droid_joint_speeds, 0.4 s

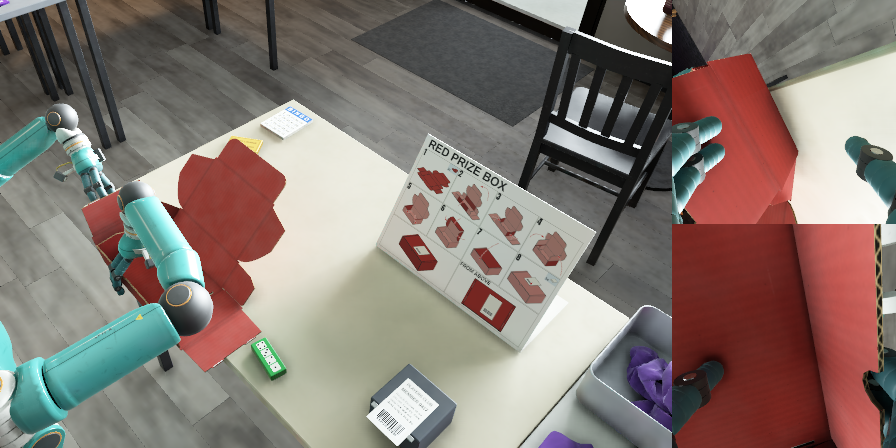R joints 124 43 -75 96 106 -90 -89, 458 7 827, -15 4 -99, -97 18 16, 91, tips 0 -56 144, 12 54 147, -12 51 147. L joints 65 65 -2 97 112 -95 -78, 510 220 872, -3 -74 -67, 47 58 -67, 95, tips 0 57 146, 12 -56 147, -12 -55 147. Torso joints 305. Base. Camera 163 -921 1913, 49 50 -72, 73 -68 2

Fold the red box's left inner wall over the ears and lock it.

[0.00, 0.00, 0.00, 0.00, 0.00, 0.00, 0.00, 0.21, 0.000, 0.000, 0.000, 0.000, 0.000, 0.000, 0.000, 0.000, 0.000, 0.48, -0.61, -0.18, -1.02, 0.04, -0.26, -1.33, 0.23, 0.000, 0.000, 0.000, 0.000, 0.000, 0.000, 0.000, -0.003, -0.002, 0.000, 0.000, 0.000, 0.000]
